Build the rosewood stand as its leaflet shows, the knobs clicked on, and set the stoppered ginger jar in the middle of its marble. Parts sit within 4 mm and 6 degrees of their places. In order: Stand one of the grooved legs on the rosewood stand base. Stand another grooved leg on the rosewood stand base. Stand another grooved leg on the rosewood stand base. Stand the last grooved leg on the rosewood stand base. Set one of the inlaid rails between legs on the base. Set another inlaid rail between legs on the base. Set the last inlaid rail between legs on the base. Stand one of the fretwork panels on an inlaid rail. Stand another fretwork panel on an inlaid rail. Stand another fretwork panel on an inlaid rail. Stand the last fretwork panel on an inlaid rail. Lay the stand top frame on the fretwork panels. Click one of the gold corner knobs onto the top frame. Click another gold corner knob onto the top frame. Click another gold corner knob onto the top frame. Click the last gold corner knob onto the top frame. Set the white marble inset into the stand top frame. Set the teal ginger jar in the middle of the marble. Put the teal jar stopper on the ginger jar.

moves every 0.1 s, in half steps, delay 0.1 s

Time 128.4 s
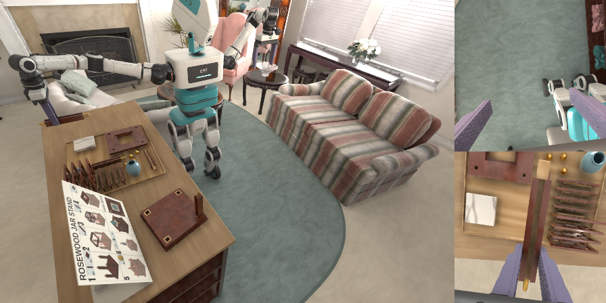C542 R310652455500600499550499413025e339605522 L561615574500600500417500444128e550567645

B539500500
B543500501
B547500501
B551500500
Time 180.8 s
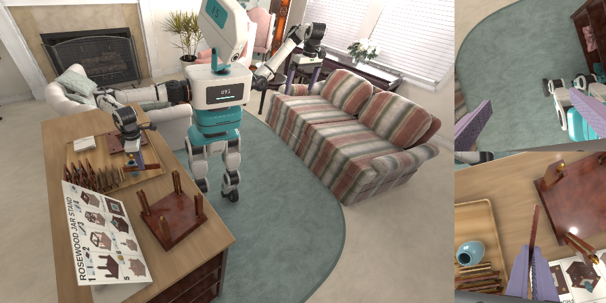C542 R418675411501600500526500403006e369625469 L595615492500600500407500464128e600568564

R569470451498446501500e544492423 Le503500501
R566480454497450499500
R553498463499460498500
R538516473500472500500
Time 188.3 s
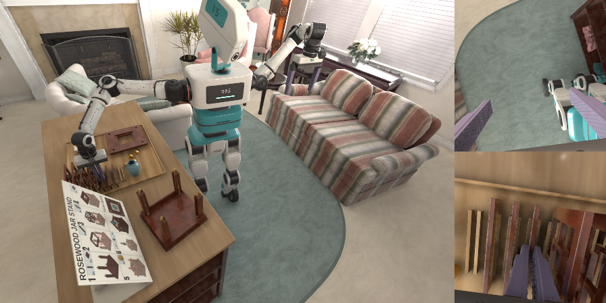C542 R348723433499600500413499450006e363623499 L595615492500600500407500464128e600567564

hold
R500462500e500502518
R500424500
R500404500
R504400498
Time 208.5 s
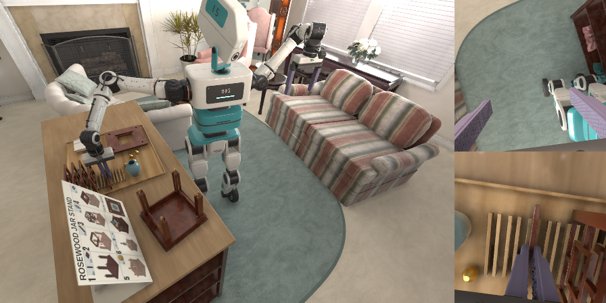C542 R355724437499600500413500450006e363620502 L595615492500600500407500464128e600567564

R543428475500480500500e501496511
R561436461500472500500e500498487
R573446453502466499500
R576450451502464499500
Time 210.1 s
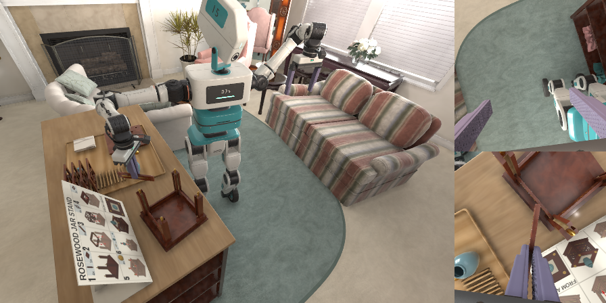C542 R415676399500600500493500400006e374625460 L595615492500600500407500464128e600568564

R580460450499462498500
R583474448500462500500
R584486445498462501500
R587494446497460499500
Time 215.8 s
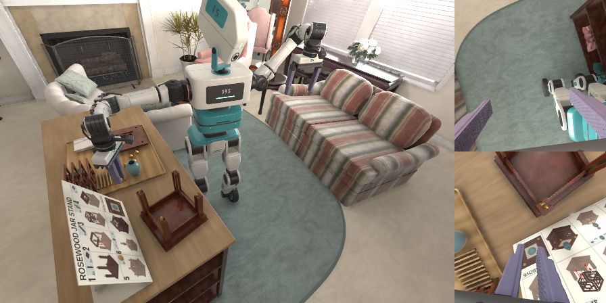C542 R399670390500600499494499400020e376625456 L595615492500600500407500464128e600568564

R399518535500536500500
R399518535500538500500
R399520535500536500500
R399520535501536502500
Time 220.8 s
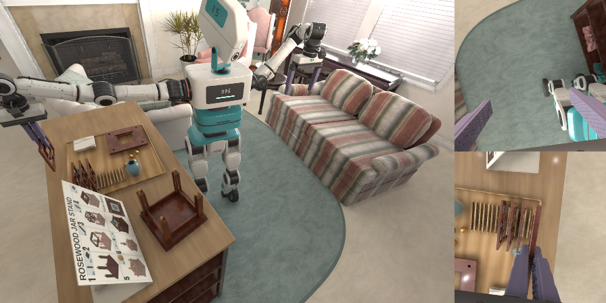C542 R320653416500600500414500450007e375613460 L595615492500600500407500464128e600568564

R500490500
hold
hold
R495486491495502507500
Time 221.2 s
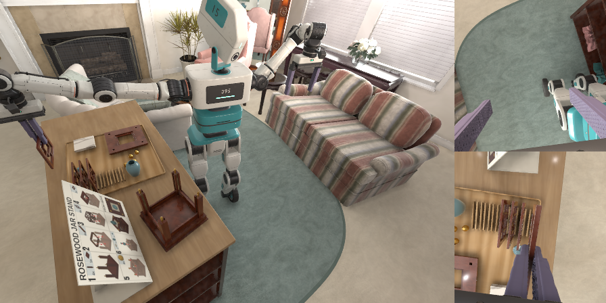C542 R320649417499600500413500450007e377608458 L595615492500600500407500464128e600568564

R501484481492500511500e475534529
R511492478493498508500e476528533
R517498476493496508500e479528529
R522486459489496514500
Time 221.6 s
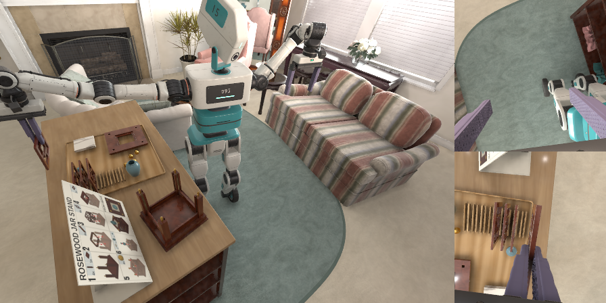C542 R320647413493600497414492450007e373613463 L595615492500600500407500464128e600568564

R529468438482496523500
R541460427480496526500
R552458423483494524500
R560462424488494520500
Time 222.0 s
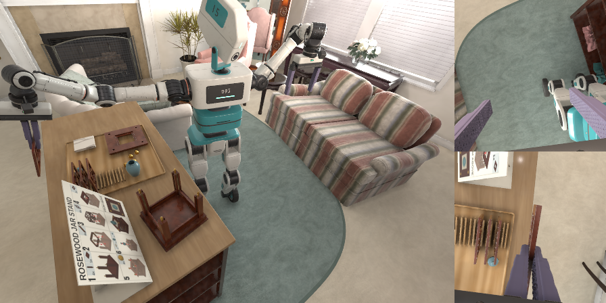C542 R328640399474595484419470450007e371619466 L595615492500600500407500464128e600567564

R565464426491494514500
R572470431495494507500
R578474437497496504500e525456469
R583478443502496499500
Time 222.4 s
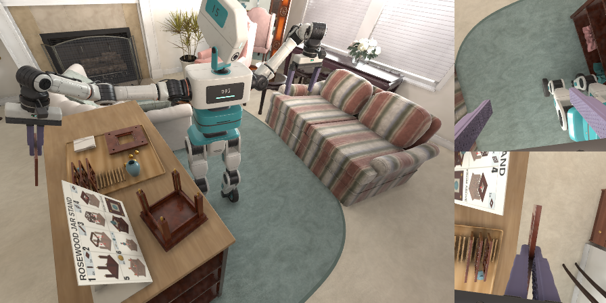C542 R341634385466592478424460448007e374615461 L595615492500600500407500464128e600567564

R589480449504494495500
R593490454507494492500
R595496457508496489500
R599500464509496486500
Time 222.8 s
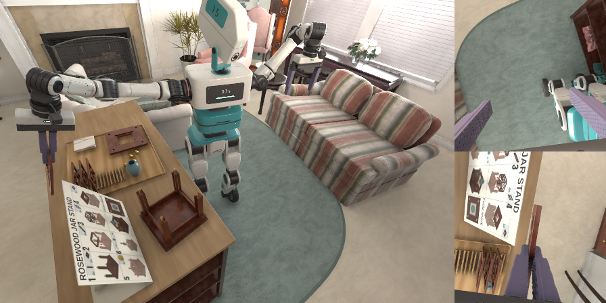C542 R364630372471594481425465444007e382605452 L595615492500600500407500464128e600568564

R602504470511494486500
R602510476511494486500
R604516480511496486500
R603520485512496485500e546490472
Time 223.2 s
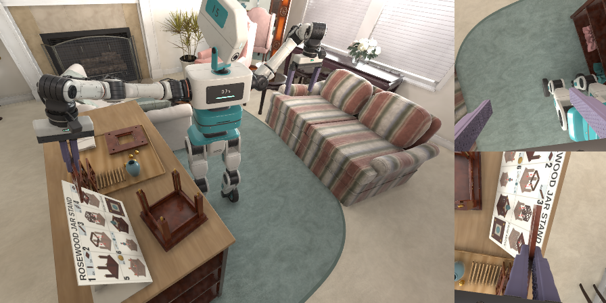C542 R387632366481597488424478439007e394600442 L595615492500600500407500464128e600568564

R603524489511494483500
R602528497508494485500
R599532500509496486500
R597536504508496489500
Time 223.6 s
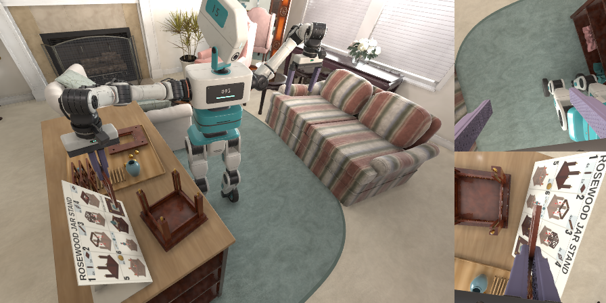C542 R410638365492600495425491434007e402600436 L595615492500600500407500464128e600567564

R597542508506496490500
R590544512503496494500e502516495
R579544513502496495500
R556544509
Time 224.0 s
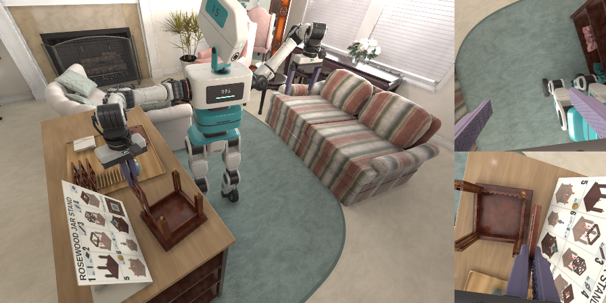C542 R430647367498600499427498432007e405603433 L595615492500600500407500464128e600568564

R527544504501498497500
R508532503
hold
hold
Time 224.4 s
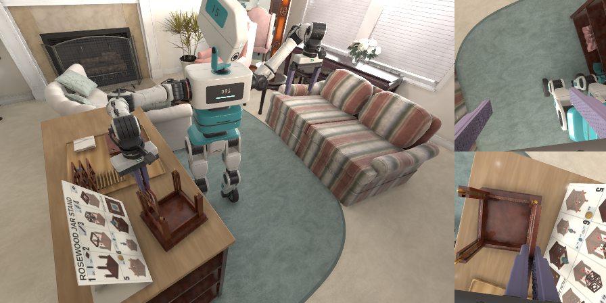C542 R436655368499600500428500431007e404607433 L595615492500600500407500464128e600568564

R500498500
hold
R497504499
R497512499502500499500
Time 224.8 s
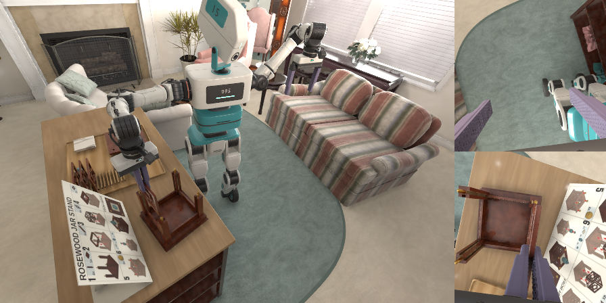C542 R436655368499600500428499431007e404607433 L595615492500600500407500464128e600568564

R500520500
R500528500
R500528500
R500524500
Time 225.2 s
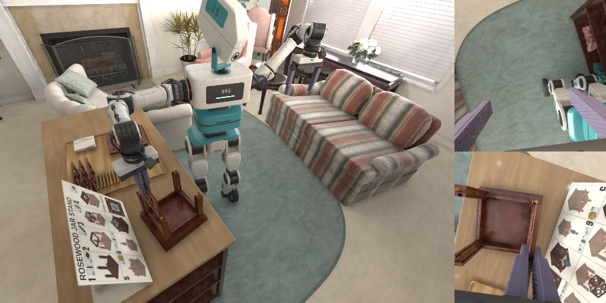C542 R436660368500600501428500431007e403609433 L595615492500600500407500464128e600568564

R500524500
R498526501
R500540500
R500562500e493516499
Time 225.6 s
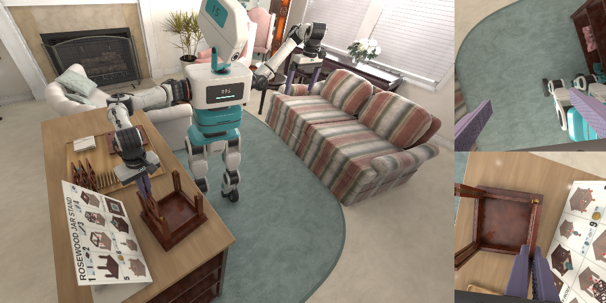C542 R436666368500600501428500431007e402612433 L595615492500600500407500464128e600568564

R500576500
R500582500
R500574500
R500562500
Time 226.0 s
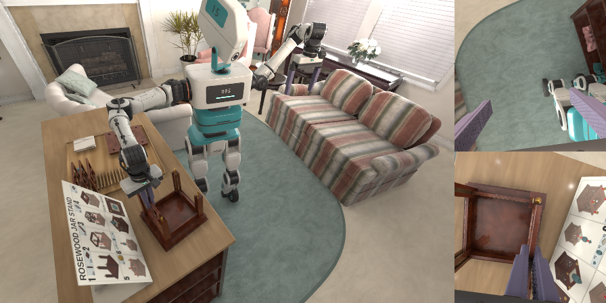C542 R436683368500600501428500431007e400617433 L595615492500600500407500464128e600568564

R500544500
R500530500500500500513
R500516500
hold
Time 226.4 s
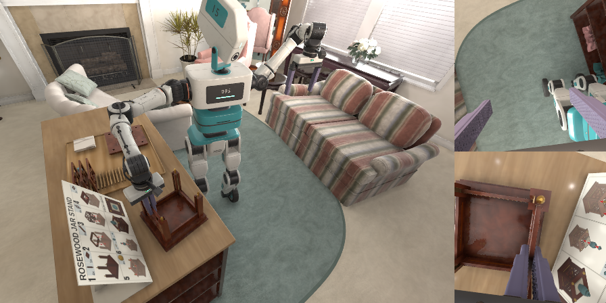C542 R436692368500600501428500431011e400621433 L595615492500600500407500464128e600568564

hold
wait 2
R498462501
R498422501e501468502
R489402506e497460506
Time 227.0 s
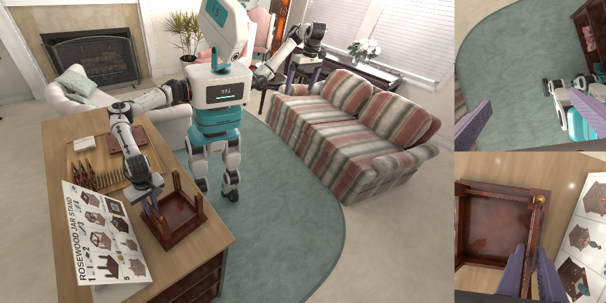C542 R436689368500600501428500431020e400620433 L595615492500600500407500464128e600568564

R476404515e487466514
R449424529501504502500
R427448542501506502500
R413474550500506500500
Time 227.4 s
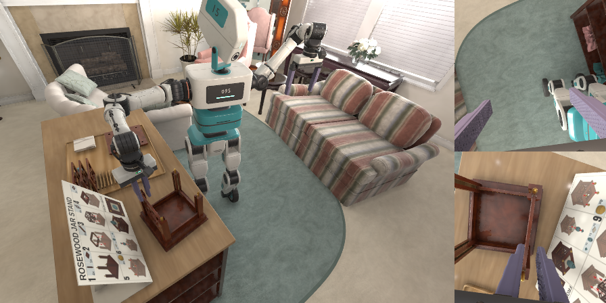C542 R430669371499600500427500432020e396613437 L595615492500600500407500464128e600567564

R408494552500506500500
R406506553500506500500
R408510552502506499500
R408514552503506501500
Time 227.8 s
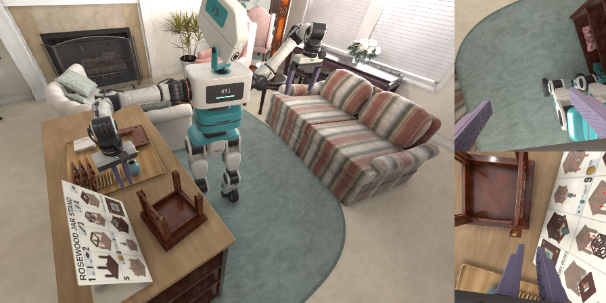C542 R409667382500600499424499435020e381617450 L595615492500600500407500464128e600567564

R408518552501506502500
R408520552500506500500
R408522552500506500500
R408522552501506502500
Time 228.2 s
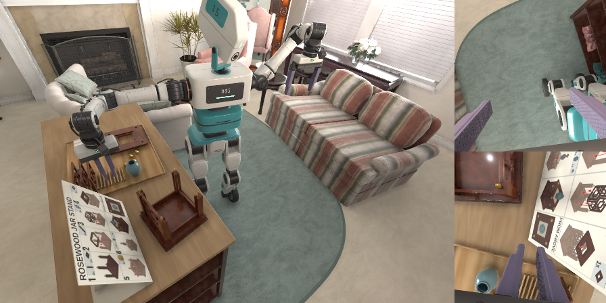C542 R391670392500600500421499439020e371623464 L595615492500600500407500464128e600567564

R410522552503506501500e482526557
R409522550500506500500e486530550
R409526550500506500500
R410530552501506502500
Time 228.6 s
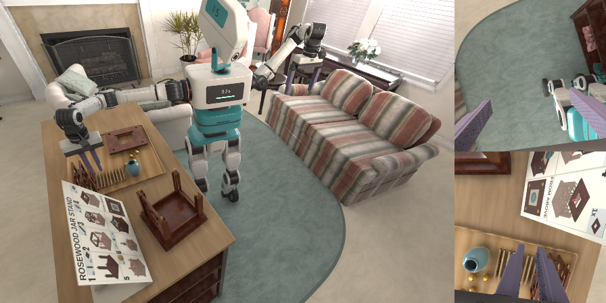C542 R371675404500600500418500442020e366629477 L595615492500600500407500464128e600568564

R411532551501508502500
R411530551500508500500
R413534550500506500500
R421544543499504503500
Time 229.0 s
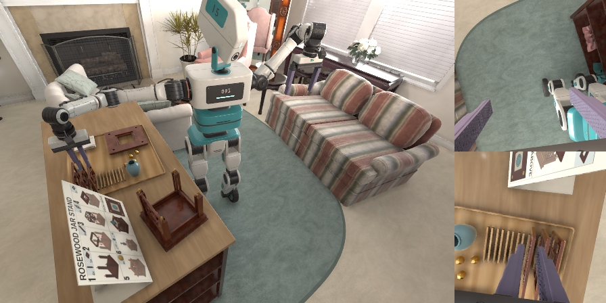C542 R351681415500600500415500447020e364633488 L595615492500600500407500464128e600568564

R437556535499504503500e499516525
R462562522e500518513
R484558508
R496536502
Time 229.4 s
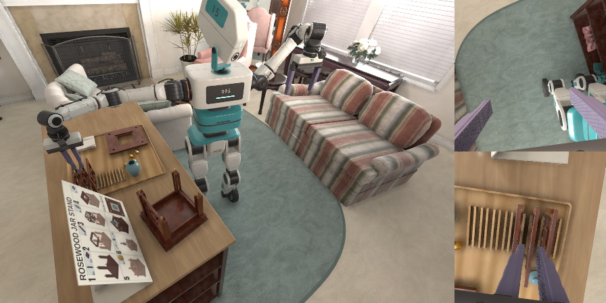C542 R334694424500600500414500450020e364636493 L595615492500600500407500464128e600568564

hold
hold
hold
R500516500
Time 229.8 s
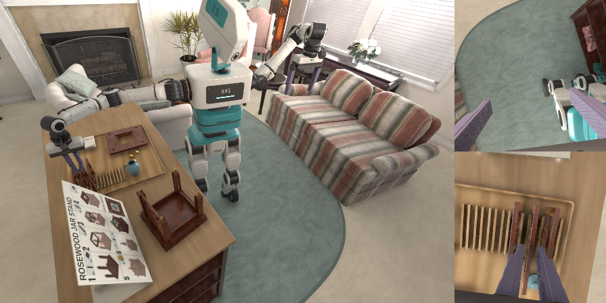C542 R334698424500600499414499450020e364637493 L595615492500600500407500464128e600567564

R500534500
R498540501
R500536500
R500520500
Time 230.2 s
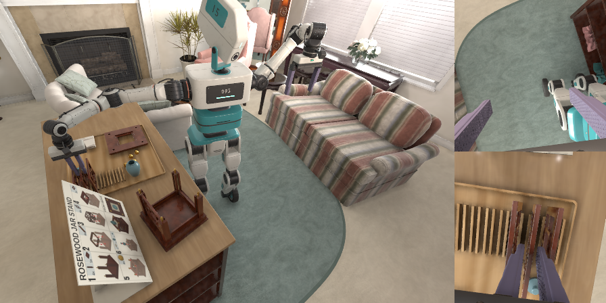C542 R334703425499600500414499450020e364637494 L595615492500600500407500464128e600568564

hold
R500500500
R500500500502500499480
hold
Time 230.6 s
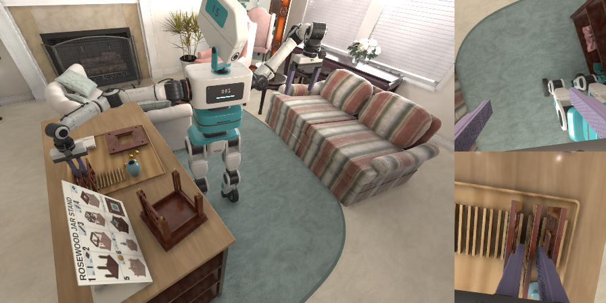C542 R334707425500600500414499450020e364637494 L595615492500600500407500464128e600567564

hold
hold
hold
hold
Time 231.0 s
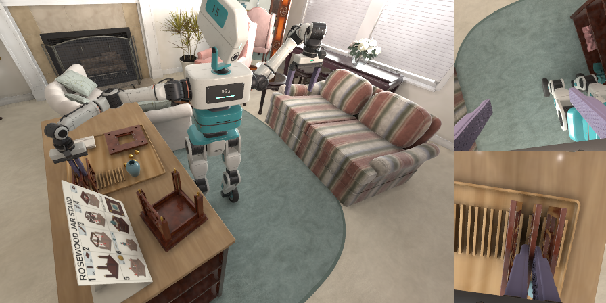C542 R334707425500600500414500450007e364637493 L595615492500600500407500464128e600567564

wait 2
R502462499
R503424496
R506406495500498500500e500490491
R514400488500494500500e500490478
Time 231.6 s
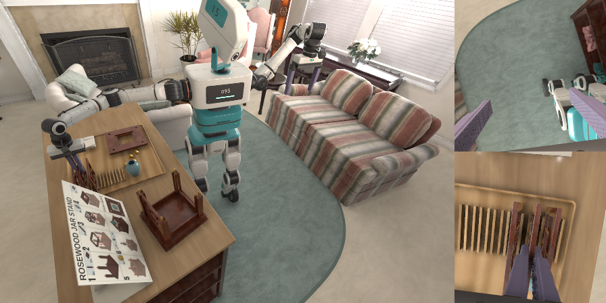C542 R334701424500600500414500450007e364636493 L595615492500600500407500464128e600567564

R523400479500490500500
R531404473500486500500
R545418461503478501500
R558434447503472501500
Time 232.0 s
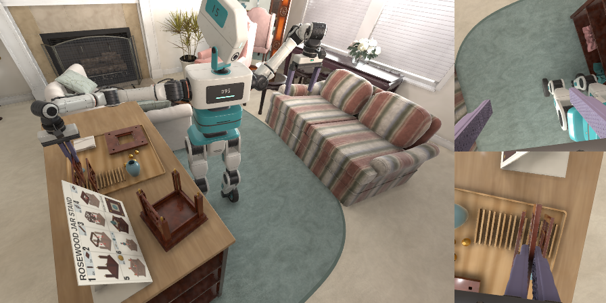C542 R339677420500600499417499444007e364632488 L595615492500600500407500464128e600567564

R570448439500470500500
R573458437499468498500
R578466437499466498500
R580472438500464500500
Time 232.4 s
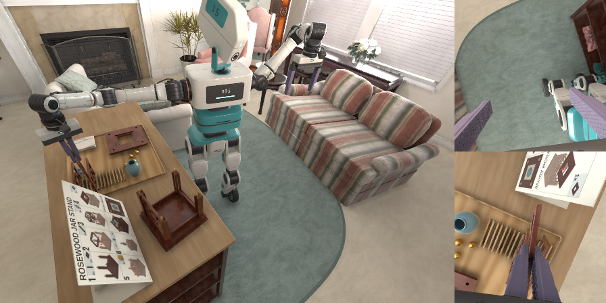C542 R353664408500600500433500426007e367627476 L595615492500600500407500464128e600567564

R583476439500464500500
R584476441499464498500
R586476444499464498500
R587478446498464501500
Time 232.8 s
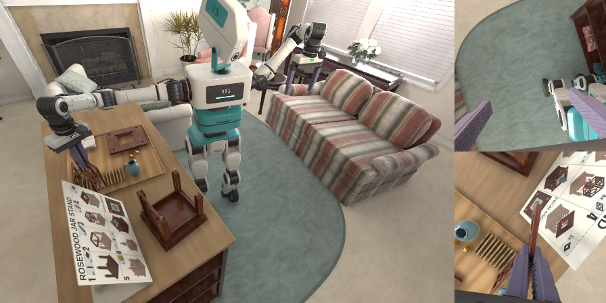C542 R372659394500600500456500410007e372622463 L595615492500600500407500464128e600567564

R591478450498462501500
R593478454499462498500
R593480458499464498500e540476452
R594484460500464500500e544476455
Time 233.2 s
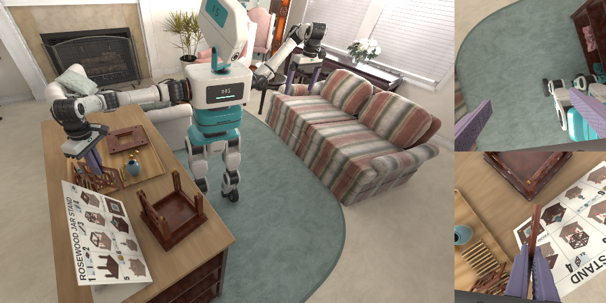C542 R392654383500600500483500401007e380617451 L595615492500600500407500464128e600567564

R599488464500462500500e547480455
R601494468499462498500
R601498472497462499500
R602500474500462500500
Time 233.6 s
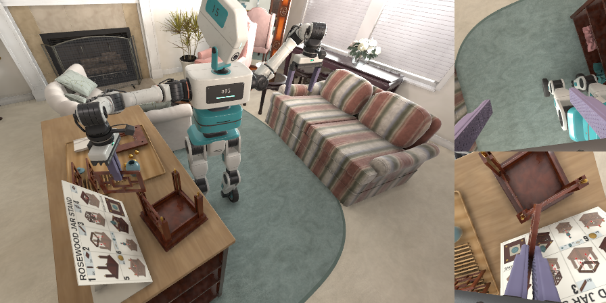C542 R414651375500600500512500401007e391613441 L595615492500600500407500464128e600567564

R603500478500464500500
R605498481499464498500
R604498484499464498500
R604500487500464500500e563486474
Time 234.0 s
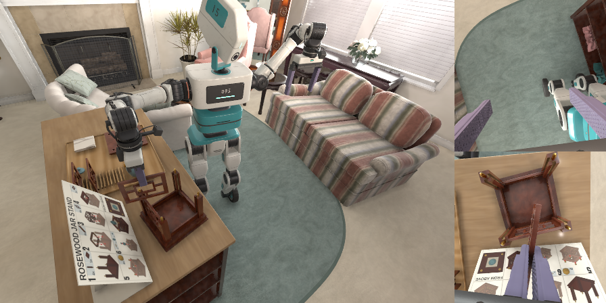C542 R437651371500600500540500408007e403611432 L595615492500600500407500464128e600567564

R600502489500464500500
R594504490497468499500
R572516492499476498500
R546522494500484500500
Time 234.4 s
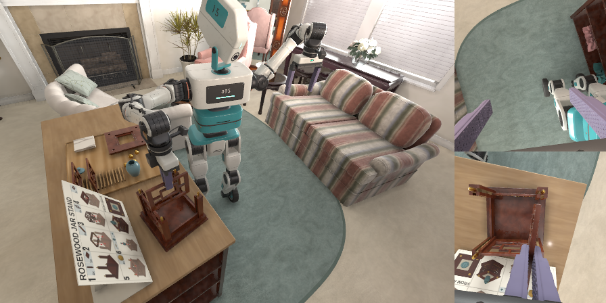C542 R459652368500600500563500422007e418609426 L595615492500600500407500464128e600567564

R523516497500492500500
hold
R500500500499500498500
hold
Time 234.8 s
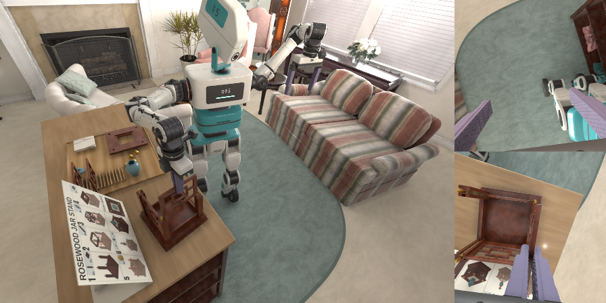C542 R466655367500600500569500428007e423610425 L595615492500600500407500464128e600567564

R500500500
R501504502
R499512503500498500500
R498522501
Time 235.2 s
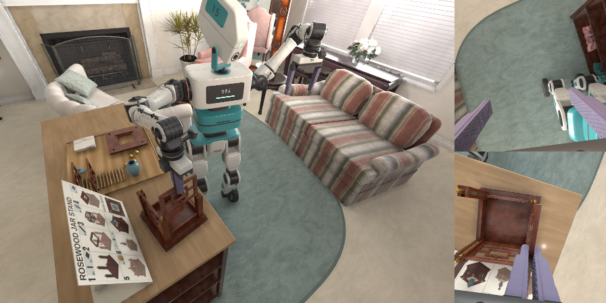C542 R466655367500600500569499427007e422610425 L595615492500600500407500464128e600568564

R499528498
R499524498
R500520500
R501524502
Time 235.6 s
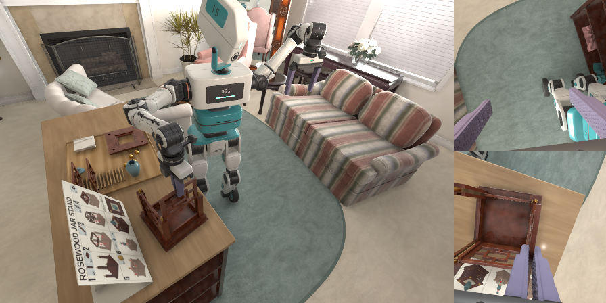C542 R466660367500600500569499428007e421613425 L595615492500600500407500464128e600568564

R500532500
R500550500e488518502
R500568500e486522503
R500578500
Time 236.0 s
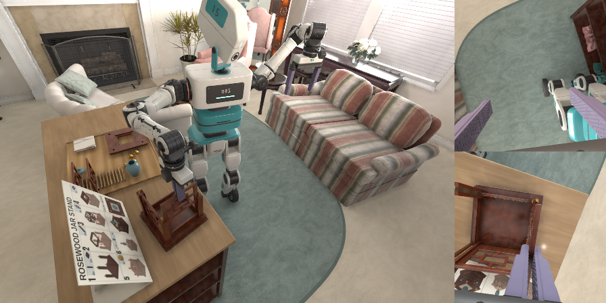C542 R466668367500600499569499428007e419616425 L595615492500600500407500464128e600568564

R500578500
R500566500
R500552500
R500536500
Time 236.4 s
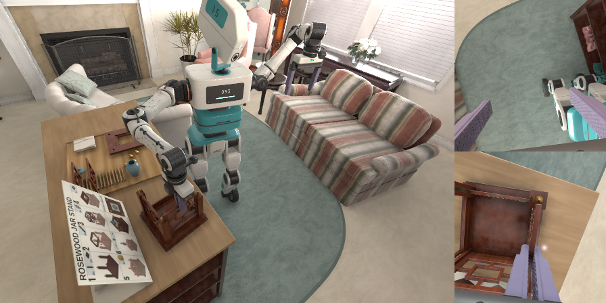C542 R466685367500600500569500428007e417623425 L595615492500600500407500464128e600568564

R500524500500500500513
R500512500
hold
hold
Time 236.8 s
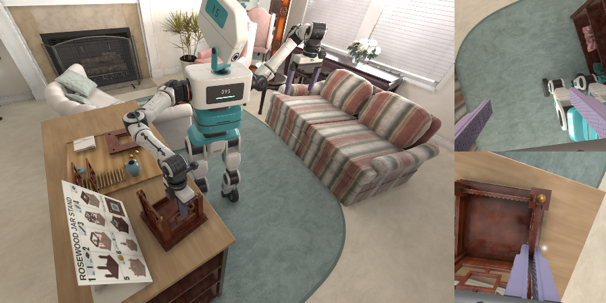C542 R466691367500600500569500428007e417626425 L595615492500600500407500464128e600568564

hold
hold
R500464500
R498428501
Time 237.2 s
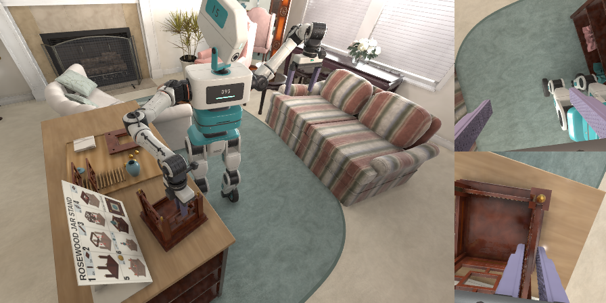C542 R465690368500600500569500428020e417626425 L595615492500600500407500464128e600568564

R483412507500506500500
R463418515501514502500e472462515
R436440524500524500500
R416464533500532500500
